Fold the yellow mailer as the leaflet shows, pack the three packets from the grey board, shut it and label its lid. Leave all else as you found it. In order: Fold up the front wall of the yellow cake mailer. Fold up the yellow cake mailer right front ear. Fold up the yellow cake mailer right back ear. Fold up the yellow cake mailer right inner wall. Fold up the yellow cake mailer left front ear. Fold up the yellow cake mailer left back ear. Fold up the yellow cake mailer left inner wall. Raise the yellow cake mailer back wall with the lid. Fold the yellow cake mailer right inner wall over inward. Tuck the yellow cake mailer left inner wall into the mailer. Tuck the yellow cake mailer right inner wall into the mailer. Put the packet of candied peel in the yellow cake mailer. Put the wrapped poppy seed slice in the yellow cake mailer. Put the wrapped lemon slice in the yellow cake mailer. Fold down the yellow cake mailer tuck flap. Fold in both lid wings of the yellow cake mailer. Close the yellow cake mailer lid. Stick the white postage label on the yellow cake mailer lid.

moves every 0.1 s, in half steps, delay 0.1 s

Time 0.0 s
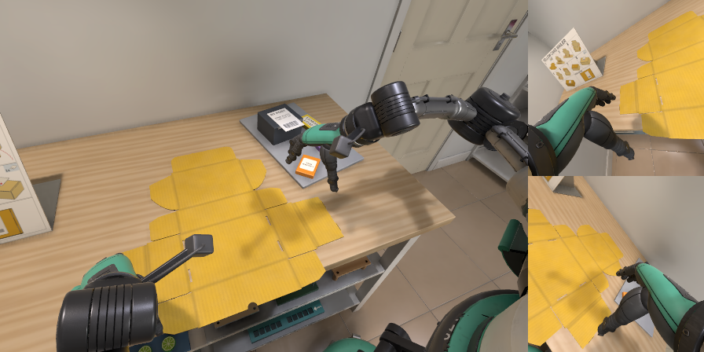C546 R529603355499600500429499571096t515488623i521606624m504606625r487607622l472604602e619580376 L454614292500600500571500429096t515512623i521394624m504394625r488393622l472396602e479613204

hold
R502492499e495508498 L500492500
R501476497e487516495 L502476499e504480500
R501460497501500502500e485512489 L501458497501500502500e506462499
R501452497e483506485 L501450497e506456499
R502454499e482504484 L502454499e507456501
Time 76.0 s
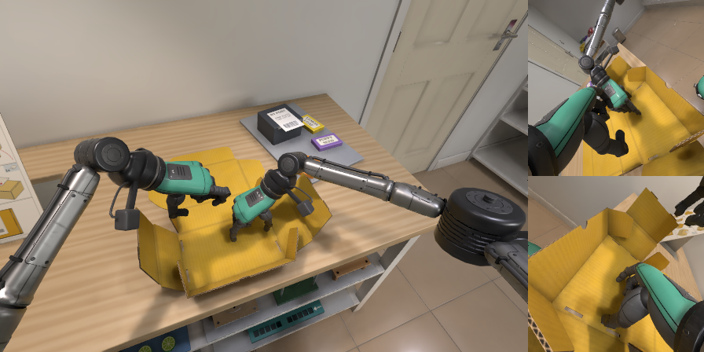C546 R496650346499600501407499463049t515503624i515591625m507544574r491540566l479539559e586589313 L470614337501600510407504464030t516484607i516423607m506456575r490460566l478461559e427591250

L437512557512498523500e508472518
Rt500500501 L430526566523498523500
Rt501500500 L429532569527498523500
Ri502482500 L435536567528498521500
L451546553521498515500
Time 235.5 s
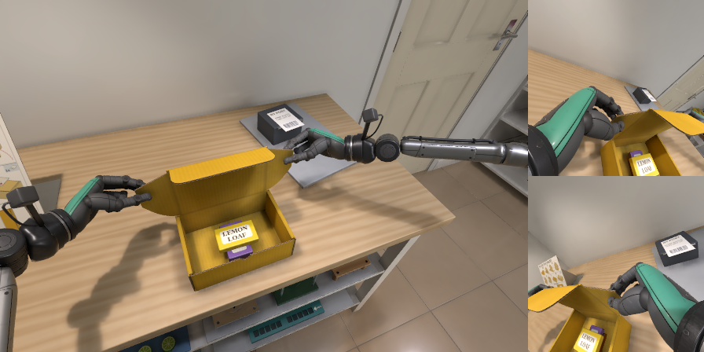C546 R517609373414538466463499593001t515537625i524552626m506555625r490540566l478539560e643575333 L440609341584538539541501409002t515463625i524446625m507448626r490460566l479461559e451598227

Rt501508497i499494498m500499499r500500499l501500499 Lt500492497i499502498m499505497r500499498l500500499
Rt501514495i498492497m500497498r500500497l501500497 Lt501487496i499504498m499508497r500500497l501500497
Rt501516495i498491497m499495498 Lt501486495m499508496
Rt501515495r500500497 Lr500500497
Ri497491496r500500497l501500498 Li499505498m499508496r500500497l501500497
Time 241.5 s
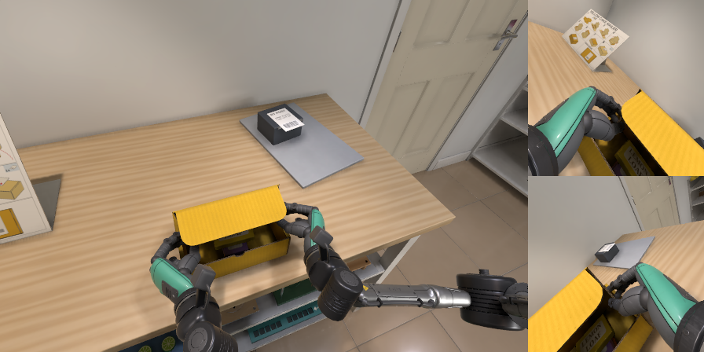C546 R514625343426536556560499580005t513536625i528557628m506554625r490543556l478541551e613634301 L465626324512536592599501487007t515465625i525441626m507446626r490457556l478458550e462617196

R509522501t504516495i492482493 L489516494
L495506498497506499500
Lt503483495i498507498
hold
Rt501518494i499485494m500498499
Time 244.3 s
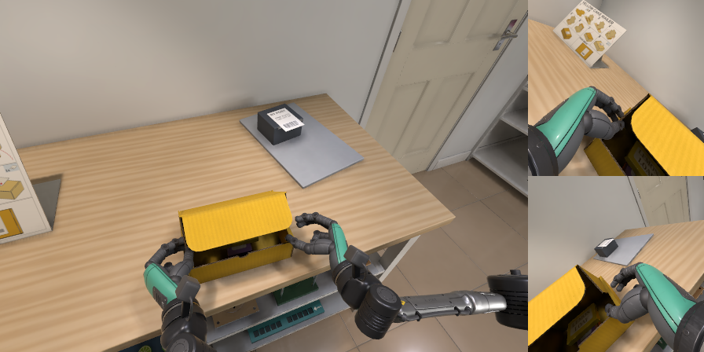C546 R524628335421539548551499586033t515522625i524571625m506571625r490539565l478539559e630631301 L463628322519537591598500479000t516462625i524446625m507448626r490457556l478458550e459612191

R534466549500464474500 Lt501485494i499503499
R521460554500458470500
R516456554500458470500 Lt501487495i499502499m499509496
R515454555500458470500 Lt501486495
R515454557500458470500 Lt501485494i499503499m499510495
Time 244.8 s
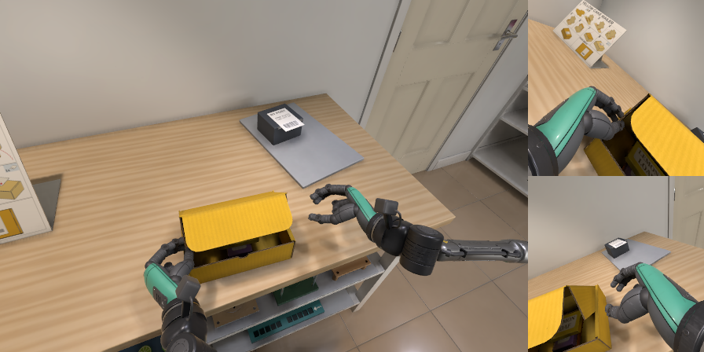C546 R533620347421557522521491597033t515522625i524571625m506571625r490540566l479539559e650610313 L463628322519538591598500479000t516462624i524446625m507448626r490457556l478458550e459612191

R515454557499458468500
R513454557500458470500
R511458552502460473500
R509464542501466478500
R506478524501480487500 Lt500485494i500502499
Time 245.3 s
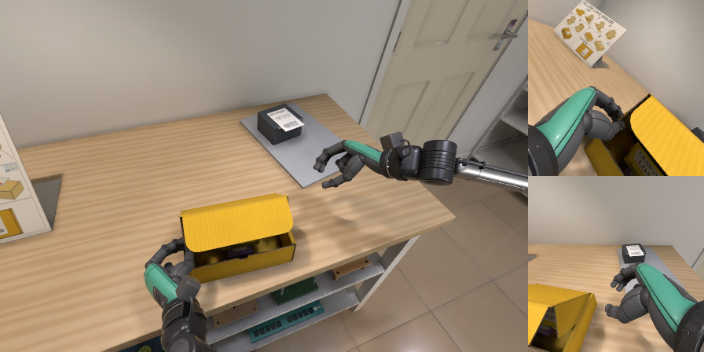C546 R538608361437578495479490597033t515522625i524571625m506571625r490540566l479539559e656589321 L463628322519538591598500479001t517463624i523446625m508448626r490457556l478458550e459612191

hold
R499502498499500498500
R499502498 Li500501500
hold
hold
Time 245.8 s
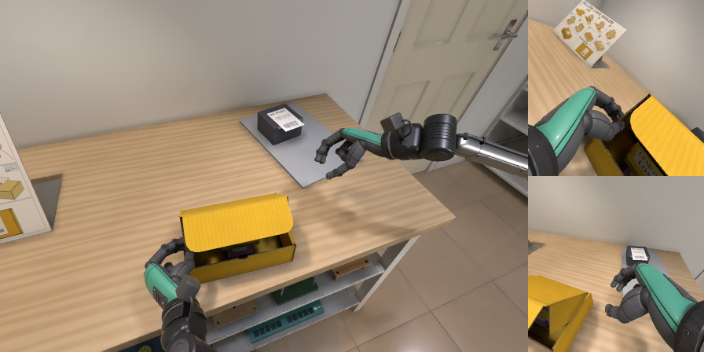C546 R539606363443582490471491595033t515522625i524571625m506571625r490540566l479539559e654588323 L463628322519538591598500479001t517463624i524446625m508448626r490457556l478458550e459612191

hold
hold
hold
R499500498
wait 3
R486484478501500491500t500495500i500506501m500506501e480500515
R472466453503502481500t500489500i500512501m500512501
R460452437504502474500t500484500i500516500m500516500
R456448427504502472500t500482500i500517500m500518500 Lt499484495
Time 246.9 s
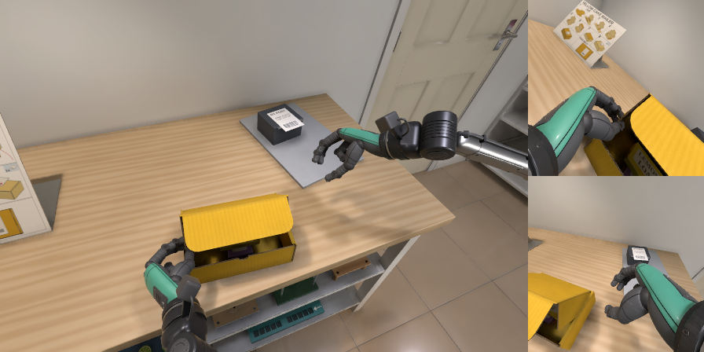C546 R536603358448585491471492595043t515518625i524576626m506576626r490540566l479539559e649589326 L463628322519538591598500480001t517463624i524446625m508448626r490457556l478458550e459612191

R453444424505502470500t500481500i500517500m500518500
R451446425504502468500i500513500m500513500
R441460432502502469500e361460535
R430478443503502471500e373438523
R423500463504500474500e396430511 Lt499485494m498511494
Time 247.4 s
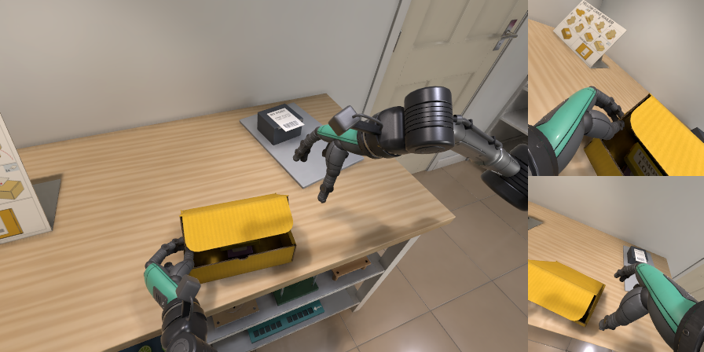C546 R524590339473596495472497596090t515494625i524599626m506599626r490540566l479539559e616585338 L463628322519538591598500479000t516462624i524446625m508448626r490457556l478458550e459612191

R421516477504500479500e411434501
R419522484501502482500e415438490
R418524487501502482500e414446482
R424524489502502484500e418464476
R435530491503502486500e428486474
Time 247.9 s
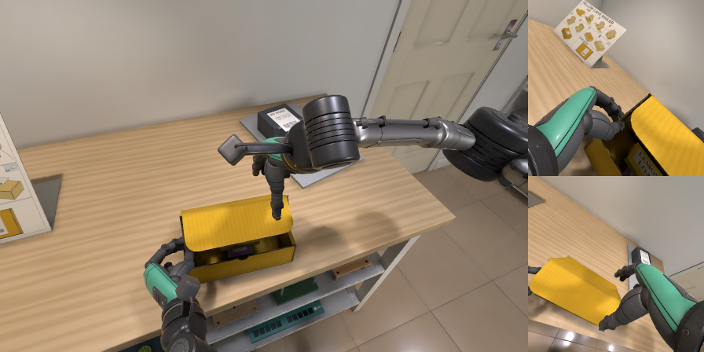C546 R503593332494600497473501596090t515494625i524600626m506599626r490540566l479539559e590568338 L463628322519538591598500480001t517463624i524446625m508448626r490457556l478458550e459612191

R460538497501500493500
R483546505
R495550509
R499548509498500501500
R499540507493500499500
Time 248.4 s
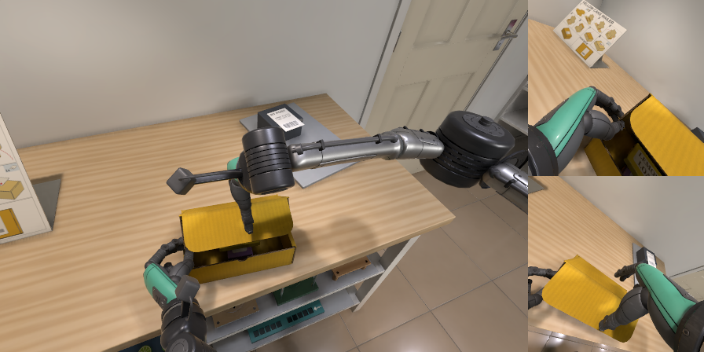C546 R493604332501600498474502596090t515494625i524600626m506599626r490540566l479539559e580569334 L463628322519538591598500479001t517463624i524446625m508448626r490457556l478458550e459612191

R498530510488500497500
R498526510483500496500
R498522510483500496500
R499514507488500497500
hold
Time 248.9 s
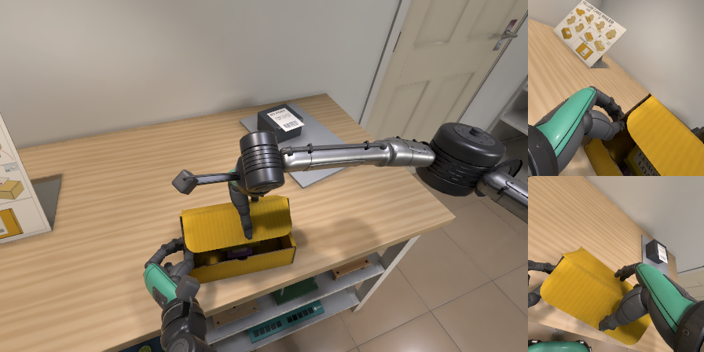C546 R493613334504599487474514595091t515494625i524600626m506599626r490540566l479539559e581574334 L463628322519538591598500479001t517463624i524446625m508448626r490457556l478458550e459612191

Rt500501500
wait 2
Lt500492497i500501500m498506497
Rt500501500 Lt501500500i500501500m500501500
Lt500501500i500499500m500499500
Lt500502500i500498500m501498500
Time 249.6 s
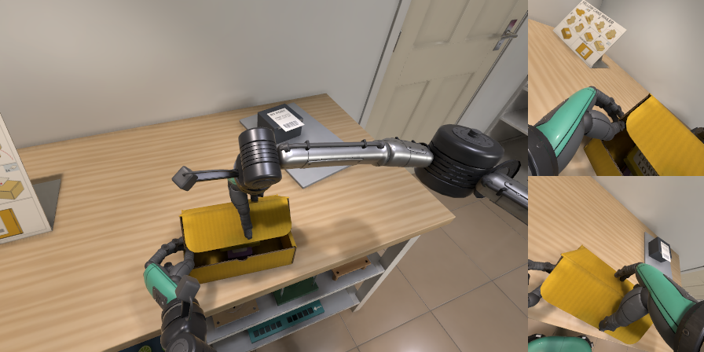C546 R493613334504599484474516595091t515494624i524600626m506599626r490540566l479539559e581574334 L463628322519538591598500479003t517464625i524445625m508447626r490457556l478458550e459612191

Li500497500m500497500
Lt500502500i500496500m500496500
Lt499508500i500492500m500488500r500500503l500501503
Lt499513500i500487500m499485499r500501504
Rt501502500 Lt499511500i500488500m499486500r500502507l501502506
Lt499506500m498493500l501501503
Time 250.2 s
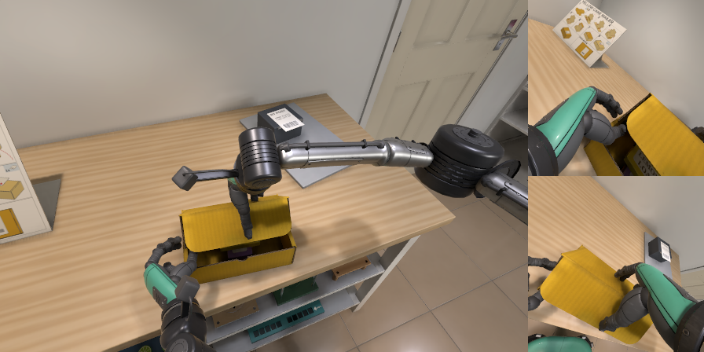C546 R493613334504599484474516595091t515494624i524600626m506599626r490540566l479539559e581574334 L463628322520538591598500479025t516474625i524434625m508434625r490458559l478459553e459612191

Lr499500504l500500502
Lr500500502l500500502
Lr500500502
Lr500500502
Lr500500502l500500502
Rt500501501 Lr500501501
hold
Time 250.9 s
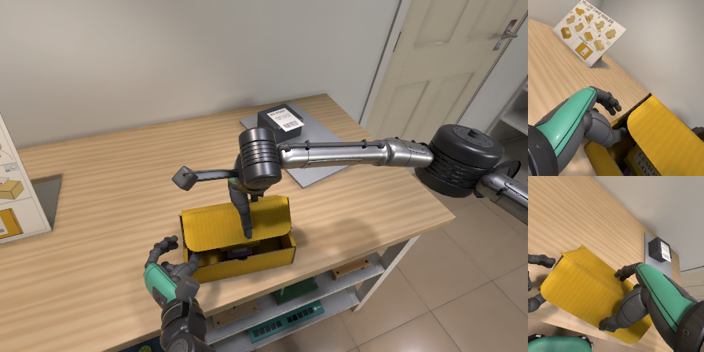C546 R493613334504599484474516595090t515494624i524600626m506599626r490540566l479539559e581574334 L463628322519538591598500479034t515477625i524429625m506429626r490459566l478460558e459612191

hold
L502500490l501501501
L505500470
L505500455
L501498452500502500500
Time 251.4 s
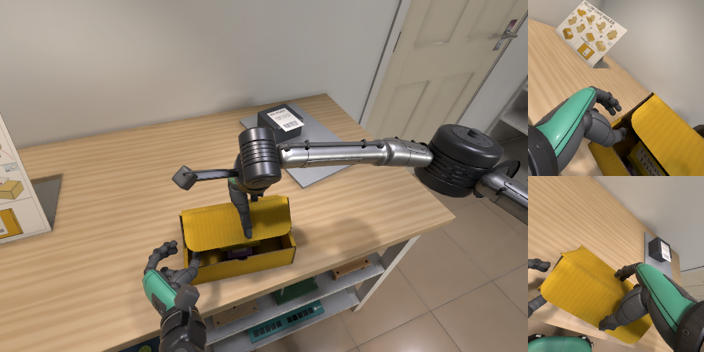C546 R492613335504599484474517595090t515494625i524600626m506599626r490540566l479539559e581574334 L464629318519538591598500479034t515477625i524429625m506429626r490460566l479461560e459610189

L488496455495512504500e484438452
L468492459489526509500e468394455
R500500500 L453486466483538511500
L447478473480542515500
L452472484479542518500
